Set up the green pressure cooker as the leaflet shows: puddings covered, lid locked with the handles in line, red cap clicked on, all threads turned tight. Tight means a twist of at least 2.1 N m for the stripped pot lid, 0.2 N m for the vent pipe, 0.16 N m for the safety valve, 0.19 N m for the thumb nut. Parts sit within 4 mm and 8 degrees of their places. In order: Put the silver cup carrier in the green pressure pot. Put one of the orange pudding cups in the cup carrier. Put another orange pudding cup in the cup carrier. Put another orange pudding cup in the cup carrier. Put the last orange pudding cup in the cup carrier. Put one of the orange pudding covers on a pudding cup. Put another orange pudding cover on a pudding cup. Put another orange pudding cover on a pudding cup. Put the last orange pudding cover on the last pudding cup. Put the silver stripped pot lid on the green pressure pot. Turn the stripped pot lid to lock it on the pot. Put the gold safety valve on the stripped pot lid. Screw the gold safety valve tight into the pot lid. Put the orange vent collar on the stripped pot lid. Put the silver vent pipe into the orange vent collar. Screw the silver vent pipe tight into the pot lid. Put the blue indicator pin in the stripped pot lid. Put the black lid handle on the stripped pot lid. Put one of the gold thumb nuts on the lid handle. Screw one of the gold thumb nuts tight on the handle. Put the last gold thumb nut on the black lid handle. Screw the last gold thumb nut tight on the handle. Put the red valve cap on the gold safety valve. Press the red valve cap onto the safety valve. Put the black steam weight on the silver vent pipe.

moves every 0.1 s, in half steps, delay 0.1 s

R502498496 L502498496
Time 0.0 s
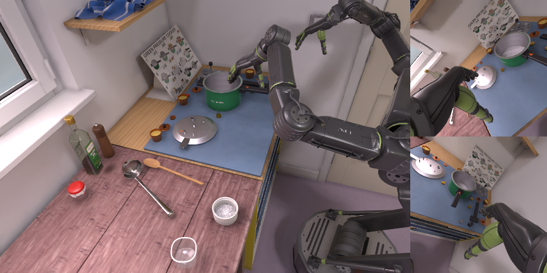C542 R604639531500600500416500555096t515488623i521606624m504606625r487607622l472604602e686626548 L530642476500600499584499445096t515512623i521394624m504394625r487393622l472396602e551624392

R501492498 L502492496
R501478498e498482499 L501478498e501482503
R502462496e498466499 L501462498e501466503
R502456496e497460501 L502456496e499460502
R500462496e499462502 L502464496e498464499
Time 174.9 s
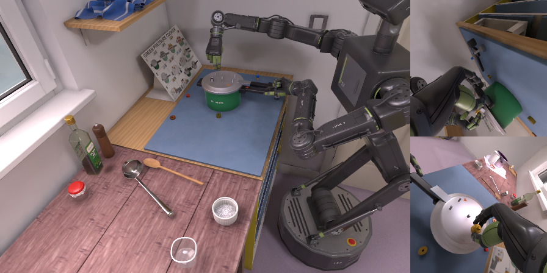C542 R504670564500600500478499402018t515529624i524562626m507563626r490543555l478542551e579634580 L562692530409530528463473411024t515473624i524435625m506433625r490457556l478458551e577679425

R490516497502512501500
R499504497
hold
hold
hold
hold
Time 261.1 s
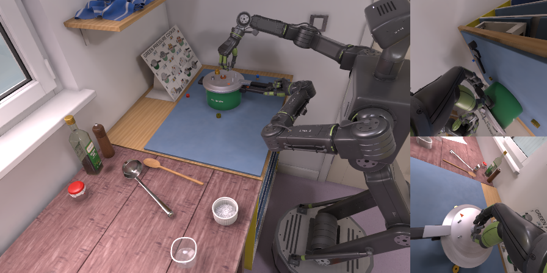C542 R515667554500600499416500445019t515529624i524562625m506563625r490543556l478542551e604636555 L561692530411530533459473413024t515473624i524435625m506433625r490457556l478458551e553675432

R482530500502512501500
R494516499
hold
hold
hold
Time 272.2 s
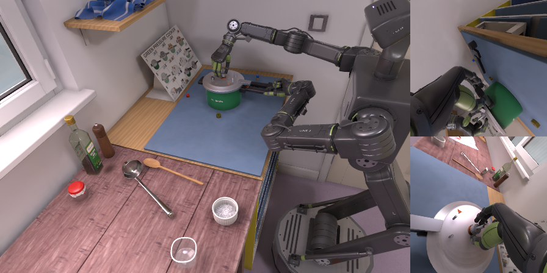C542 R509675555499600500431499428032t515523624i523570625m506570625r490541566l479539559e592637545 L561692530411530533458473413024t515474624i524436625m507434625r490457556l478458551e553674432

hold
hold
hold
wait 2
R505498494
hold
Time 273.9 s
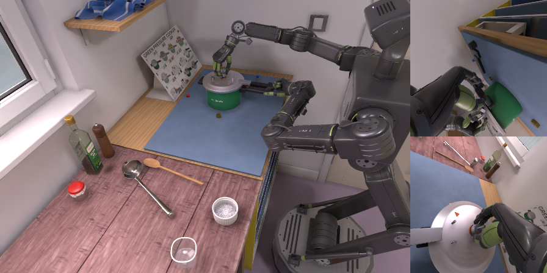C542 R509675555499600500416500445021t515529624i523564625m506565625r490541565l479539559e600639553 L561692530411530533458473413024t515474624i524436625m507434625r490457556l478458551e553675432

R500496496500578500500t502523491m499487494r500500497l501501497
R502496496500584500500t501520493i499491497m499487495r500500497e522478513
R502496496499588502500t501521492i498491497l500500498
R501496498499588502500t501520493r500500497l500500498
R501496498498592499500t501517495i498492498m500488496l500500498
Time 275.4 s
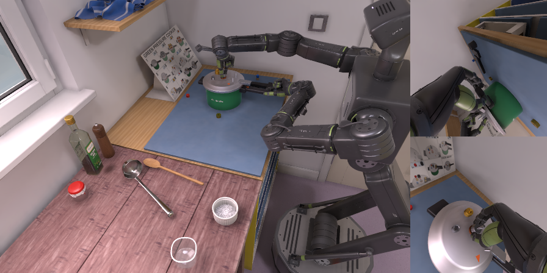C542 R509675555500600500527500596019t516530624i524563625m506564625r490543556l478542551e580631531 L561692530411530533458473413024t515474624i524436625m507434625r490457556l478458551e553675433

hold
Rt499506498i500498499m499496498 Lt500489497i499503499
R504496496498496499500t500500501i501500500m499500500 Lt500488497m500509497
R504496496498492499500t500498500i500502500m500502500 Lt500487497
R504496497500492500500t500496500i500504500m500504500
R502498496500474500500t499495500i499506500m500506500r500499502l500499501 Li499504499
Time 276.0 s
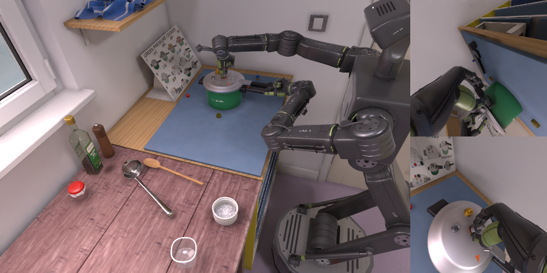C542 R510675555501600500525500597021t516528625i525564625m506565625r490543556l478542551e581631532 L562692530411530533458473413023t516473624i524436625m506434625r490457556l478458551e553675433

R502498496500440500500t499495500i499506500r500497503l501497503 Lm499510496
R501498498499418502500t499497500i500503501m500502500r500498506l500499504
R501498498497402501500r500499504l500499503e570498575
R502498496498392499500l500501504
R501496494500388500500r500500502l501499505
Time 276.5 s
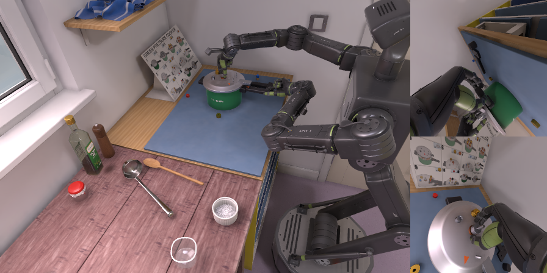C542 R509675555501600500467500595032t515523624i524571626m506571625r490540561l478540554e594631547 L562692530411530533458472413023t515473624i524436625m506434625r490457556l478458551e553675433

R501496494499390502500r500500502
R500498496499398502500r500500502e553510533
R499496497499408502500r500500502
R499494497499414502500r500500502
R502498496499414502500r500500502
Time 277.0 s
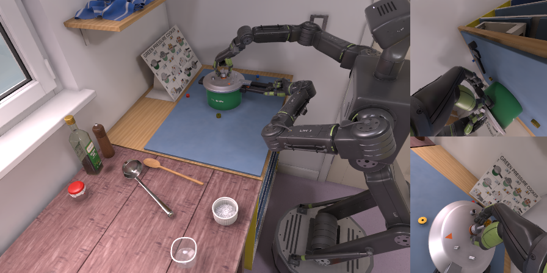C542 R510675555501600501406500533032t515523624i524570626m506571625r490540564l479539559e609634558 L562692530411530533458472413023t515473624i524436625m506434625r490457556l478458551e552675432

R501498498499414502500
R501498498500420500500
R500498496502432501500
R503498495502440501500
R504496497500444500500
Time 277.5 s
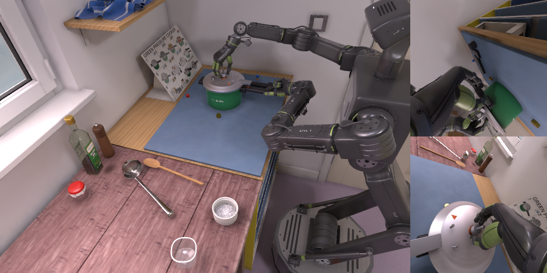C542 R509675555499600500412500453032t515523624i524570626m506571625r490540566l479539559e602639554 L561692530411530533458472413023t515473624i524436625m506434625r490457556l478458551e552675432

R502496496500452500500
R503496495502474501500
Lt499488497
hold
hold
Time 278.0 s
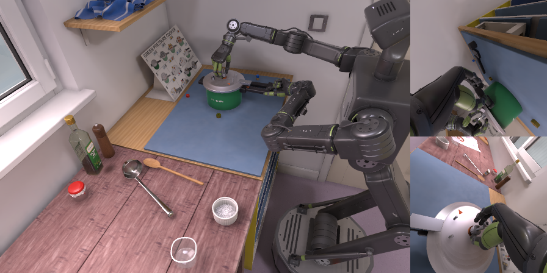C542 R509675554499600500432499427033t515523624i524570626m506571625r490540566l479539559e592637546 L561692530411530533458473413023t515473624i524436625m506434625r490457556l478458551e553675432

hold
R502498496500502500500t500503500i500495500m500496500
R505498498500504500500t500505500i500494500m500495500
R505498498500504500500i500493500m500495500
R504498497500510500500t500504500m500495500
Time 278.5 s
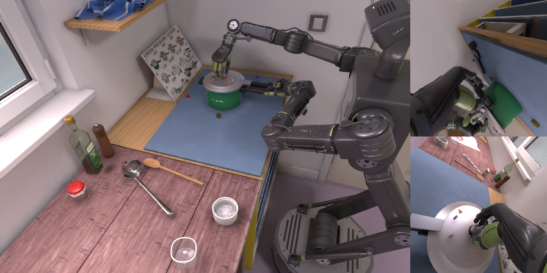C542 R510675555499600500431499428027t515525624i524566626m506568625r490540566l479539559e593637546 L561692530411530533458473413023t515473624i524436625m506434625r490457556l478458551e553675432

R502498496500532500500t500504500e539502530
R504498497500554500500t501508498i499495498m500497498r500500499l500500499
R504496496500564500500t502516495i498491497m500494497r500500497l500500497
R502498496500570500500t502516495i498491497m500492496l501500497
R501496498500578500500t501514496m499491497r500500497
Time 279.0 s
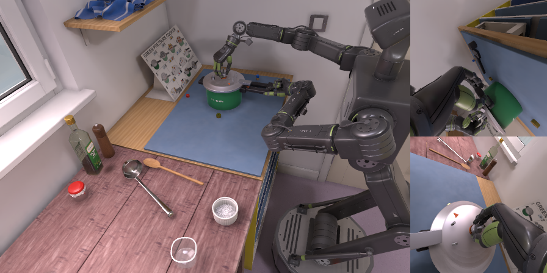C542 R510675555500600500410500456018t515530624i524562625m506565625r490540565l479539558e604638555 L561692530411530533458472413023t515473624i524436625m506434625r490457556l478458551e553675432

R501496498500584500500t501507498i499494498m499493498r500500497l501501497
R501496498500586500500t501509498i499493498
R503496499500586500500r500500497
R503496499500588500500t501511497m500493497r500501497l500500498
R503496499500600500500t501510497l500500498
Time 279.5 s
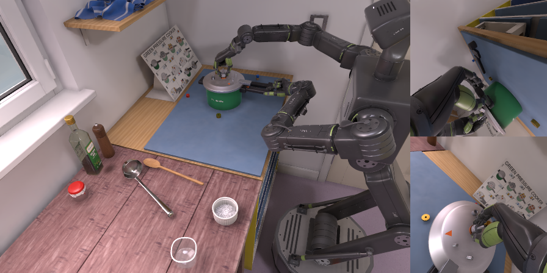C542 R510675555500600500405500531018t515530624i524562625m506564625r490540560l479540554e609634558 L561692530411530533458473413023t515473624i524436625m506434625r490457556l478458551e552675432

R504496500500612500500t500509497r500501498l500500498
R504496500501616498500t500508498i499494498m500494498r499501498l500501498e423486440
R504496500501614498500t500507498m500495498
R505496498501604498500t500509498m500494498r500501499
R506496496501594498500r500502499l500501499 Lt498488497m501509497
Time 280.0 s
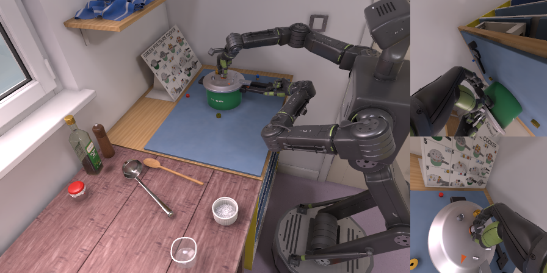C542 R509675555500600500466500594018t516529624i524562625m506564625r490541557l479541552e592630545 L561692530411530533458473413023t515473624i524436625m506434625r490457556l478458551e553675433

R506496496500570500500
R507496495500534500500
hold
R506496496
hold
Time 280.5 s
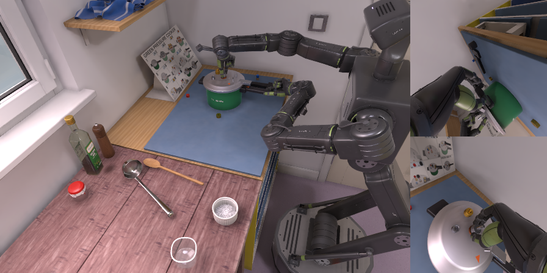C542 R510676555500600500526500596018t516529624i525561625m507563625r490543556l478542550e581632532 L561692530411530533458473413023t515473624i524436625m507434625r490457556l478458551e553675433

Rt499505499i499498500m500498500
R504496496500496500500t500501500i500501500m500501500
R504496496500494500500t500498500i500502500m500502500
R502498496498494499500t500496500i500504500m500504500
R502498496498474499500t499494500i500507500m500506500r500499502l500499501e518492522
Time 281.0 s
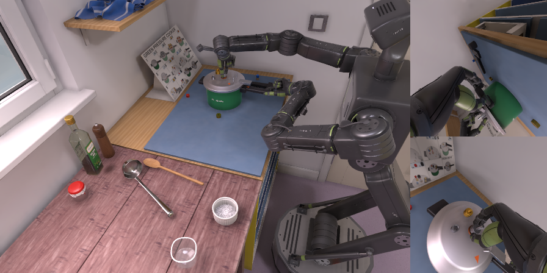C542 R510675555500600501524499597022t517527625i525564625m507565625r490543556l478542550e581631533 L562692530411530533458473413023t515473624i524436625m507434625r490457556l478458551e553675433

R500498496498440499500t498495500r500496504l501498505
R502498496500418500500t499498500i499504500r500499505l500499504
R502498496500402500500r500499503l501498504
R502498496498392499500t500501500r500501504l500499504e581504571
R500498496497388501500l501499504
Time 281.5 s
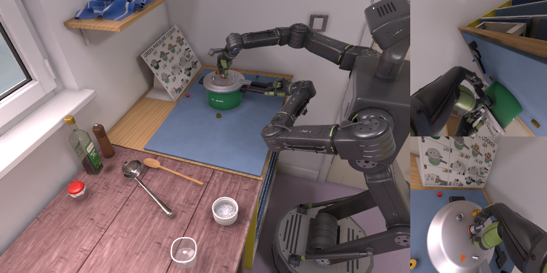C542 R510675555501600501457500590033t516522624i524570625m507570625r490541561l478539555e594631547 L562692530411530533458473413023t515473624i524436625m507434625r490457556l478458551e553675433

R500496496499390502500r500501503
R500498496499400502500r500500502e549510531
R499496497499410502500l500500501
R499494497499414502500r500499501
R499496497499414502500r500499501
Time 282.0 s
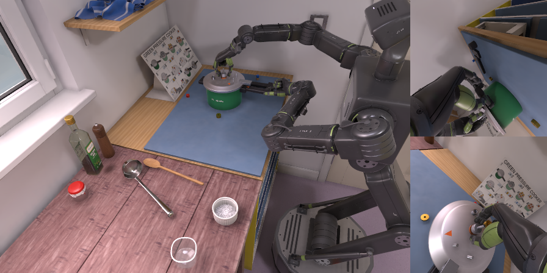C542 R510675555500600501403500525032t516523625i524570625m507570625r490541565l479539559e609633558 L562692530411530533458473413023t515473624i524436625m507434625r490457556l478458551e552675432

R501498498500414500500
R502498496500420500500
R503498495499430502500
R502498496502438501500
R501498498503442499500
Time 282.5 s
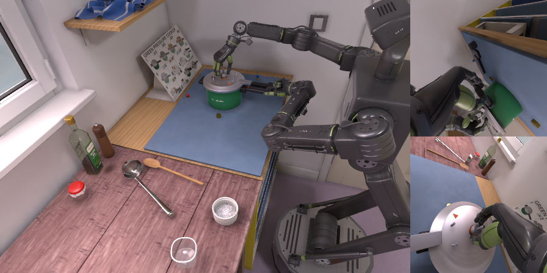C542 R510675555499600500415499447032t516523625i524570625m507570625r490540566l479539559e603638554 L562692530411530533458473413023t515473624i524436625m507434625r490457556l478458551e552675432

R502496496500454500500
R503496495500476500500
hold
R504496497502500501500
R504498497
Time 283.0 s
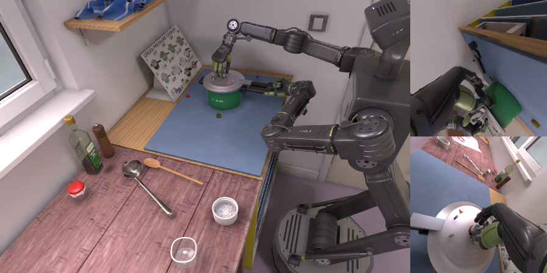C542 R510675555499600500432499426032t516523625i524570625m507570625r490540566l479539559e591637545 L562692530411530533458473413023t515473624i524436625m507434625r490457556l478458551e552675433

hold
hold
R502498496500502500500t499506500i500495500m500495500
R504498497500504500500
R504496497500506500500i500495500m500495500
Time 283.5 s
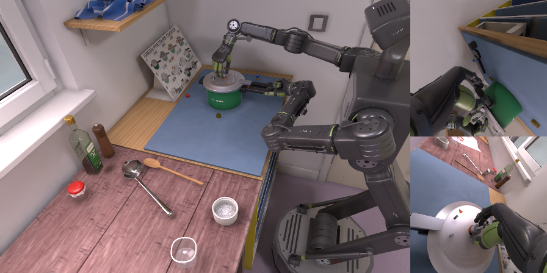C542 R510675555499600500431499427027t515525625i524568626m507568625r490540566l479539559e592637546 L562692530411530533458473413023t515473624i524436625m507434625r490457556l478458551e552675432

R504496497500510500500t500501500i500499500m499500500 Lt499488497i499503499
R502498496502530501500t501507498i500497499m499498499r500500499l500500499e540504533
R502498496500552500500t502515496i499494498m499495498r500500497l501500497
R504496496500564500500t502519494i499492498m500492497
R503496495500570500500t503518494i499492497r500500497l501501497
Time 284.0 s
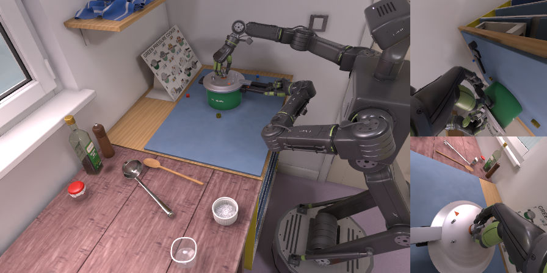C542 R510675555499600500416500445020t514529624i524564625m506565625r490540564l479539558e601638553 L562692530411530533458473413023t515473624i524436625m507434625r490457556l478458551e552675433

R500496496500578500500t503518494i499490497m500491497r500500497l501501497
R500496496500584500500t503519494m500490496e527476513
R500496496499586502500r500500497l500500498
R502496496499586502500t503518494l500500498
R502496496500588500500t503517495i498492498m499492497r500501497l500500498
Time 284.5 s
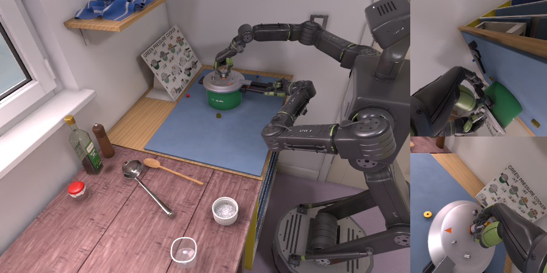C542 R510675555500600501403500523018t514530624i524563625m506564625r490540560l479540554e610633558 L561692530411530533459473413023t515473624i524436625m507434625r490457556l478458551e552675432

R501496498498600499500t503516495l500501498
R501496498500612500500
R501496498500616500500t503515496m500493498r499501499
R503496499500614500500t502514496i499492498l500501499e416492427
R503496499500604500500i499493498m500494498r499501499
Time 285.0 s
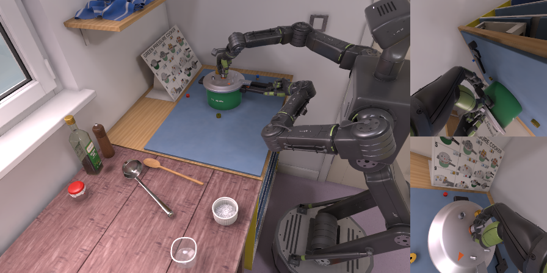C542 R510676555500600500466500594019t515530624i524563625m506564625r490541557l479541552e597630549 L561692530411530533459473413023t515473624i524436625m507434625r490457556l478458551e553675432

R503496499501592498500t502514496m500495498r500501499
R505496498501568498500t502513496i499494498
R506496496502532501500t502512497i499495498m500496498r500501499
R505496498502508501500t501510498i499496499m500497499
Rt501511497i499495498m500496498
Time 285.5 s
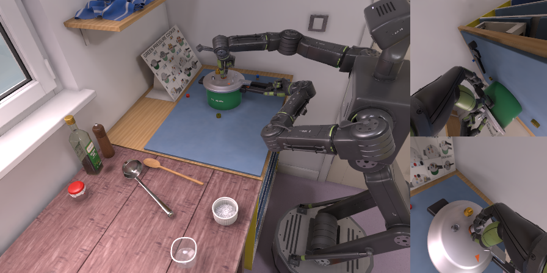C542 R510676555500600500526500597019t516529624i524564625m506564625r490543556l478542551e581631532 L561692530411530533458473413023t515473624i524436625m507434625r490457556l478458551e553675433

Rt501513496i499494498
Rt500507498i499497499m500498499
R503496499500496500500t500499500i500500501m500500501
R503496499500494500500t500498500i500502500m500502500
R504496497500492500500t500496500i500504500m500504500
R504496497500474500500t500495500i500506500m500506500r500499502l500499501
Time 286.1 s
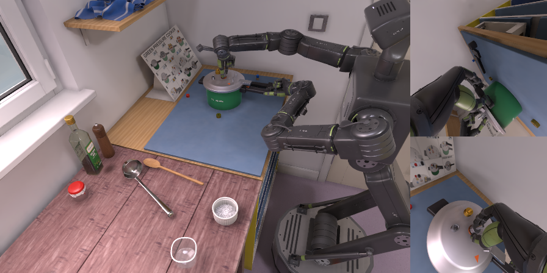C542 R510675555500600500524500597023t516526624i524565625m506565625r490543556l478542551e581631533 L561692530411530533459473413023t515473624i524436625m507434625r490457556l478458551e553675433

R501498498500442500500r500498506l500498505e542490554
R501498498500418500500t500498500r500499504l500499504
R502498496500402500500r500497504l501498504 Lt499491498i500501500m499508497
R502496496500392500500r500499505l501499504
R502498496498388499500l501499504
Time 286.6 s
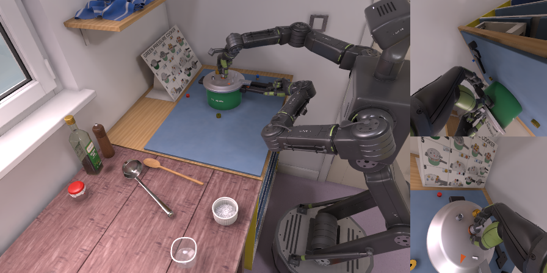C542 R510675555500600501457500590032t515523624i524570626m506570625r490540561l478539556e594629547 L561692530411530533459473413024t515473624i524436625m506434625r490457556l478458551e553675433

R500498496497390501500l500501503e566512546
R500498496499398502500r500500502l500500501
R500496496499408502500r500500501l500500501e527514518
R501496498499416502500
R501496498499418502500
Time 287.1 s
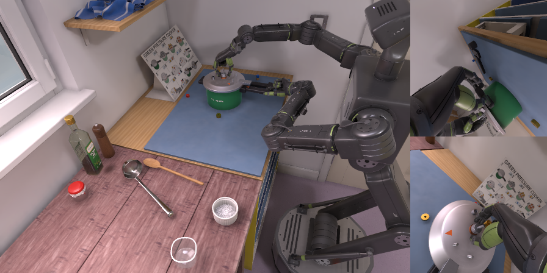C542 R510675555500600500401500517033t515523624i524570626m506570625r490540566l478539559e609633558 L561692530411530533458473413024t515473624i525436625m506434625r490457556l478458551e552675432

R502498496500418500500
R500498496499430502500
R500498496501460503500
Lt500490497i499502499
Lt500488497i499503499m500509497
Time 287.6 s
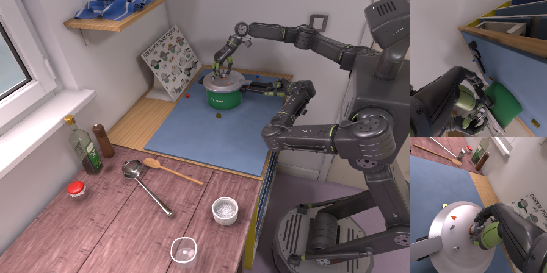C542 R510675555499600500407499462033t515523624i524570626m506570625r490540566l478539560e605638556 L561692530411530533458473413024t515473624i525436625m506434625r490457556l478458551e552675432

Lt500489497i499502499m500508497
Lm500509497
Lt500487497i499503500
R501498498
hold
Li499503499
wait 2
R501496498500502500500t500505500i500494500m500495500
R501496498500504500500
R502496496500506500500i500494500m500495500
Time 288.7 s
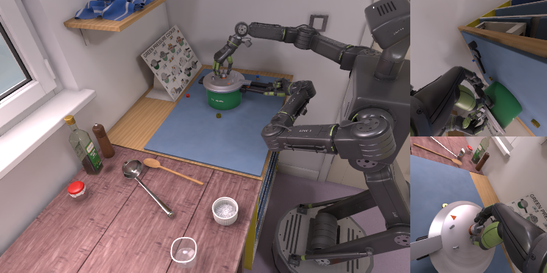C542 R510675555499600500407499463031t515523624i524569626m506569625r490540566l478539560e605638556 L561692530411530533458473413023t515473624i524436625m507434625r490457556l478458551e552675432

R502498496500512500500t499504500i500497500m500496500
R502498496500538500500t499500500m500499500e515486510
R502496496501566498500t501509497i499495498m500496498r500501499l500500499
R504496497500580500500t502518494i498491497m500492496r500500497l501500497
R501496498500584500500t502518494i498490496m500491496 Lt499489497i499502499
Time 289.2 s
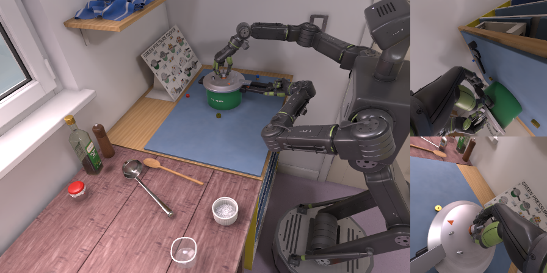C542 R510676555500600501400500491021t515528624i524564626m506565625r490540566l478539560e609635558 L561692530411530533458473413023t515473624i524436625m507434625r490457556l478458551e552675433

R501496498500584500500t502518495i498490497m499491497r500500497l501501497 Lt499488497i499503499
R501494498500590500500r500500497l501501497
R501494498500602500500
R500496500502610501500t501515495m500492497r500500497l500500498
R503496499502614501500t501513496i498492497m500493497l500500498
